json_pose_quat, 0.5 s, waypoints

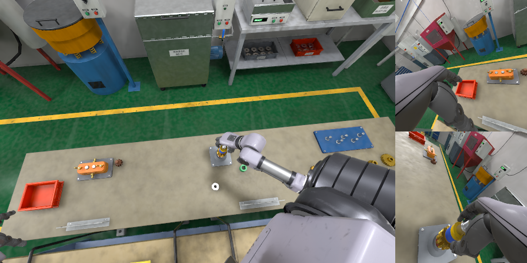R 294 -345 155, 0 0 -100, 99 16 0, 45, tips 15 17 124, 23 77 125, 5 77 125, -11 40 66, -27 38 59. L 593 425 359, 0 0 -100, -100 0 0, 96, tips 15 12 123, 26 -105 124, 5 -106 125, -16 -106 122, -40 -102 103. Base. Camera 201 -43 990, 29 -30 -91, -72 -69 0
{"right": {"position": [0.294, -0.345, 0.155], "rotation": [0.001, 0.649, 0.761, 0.000], "gripper": 0.045, "thumb": [0.015, 0.017, 0.124], "index": [0.023, 0.077, 0.125], "middle": [0.005, 0.077, 0.125], "ring": [-0.011, 0.040, 0.066], "little": [-0.027, 0.038, 0.059]}, "left": {"position": [0.593, 0.425, 0.359], "rotation": [0.000, 0.707, -0.707, 0.000], "gripper": 0.096, "thumb": [0.015, 0.012, 0.123], "index": [0.026, -0.105, 0.124], "middle": [0.005, -0.106, 0.125], "ring": [-0.016, -0.106, 0.122], "little": [-0.040, -0.102, 0.103]}, "base": [0.000, 0.000, 0.000]}

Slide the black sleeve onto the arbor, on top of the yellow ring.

{"right": {"position": [0.297, -0.414, 0.150], "rotation": [0.000, 0.635, 0.773, -0.001], "gripper": 0.056, "thumb": [0.015, 0.011, 0.124], "index": [0.024, 0.083, 0.125], "middle": [0.005, 0.083, 0.125]}}
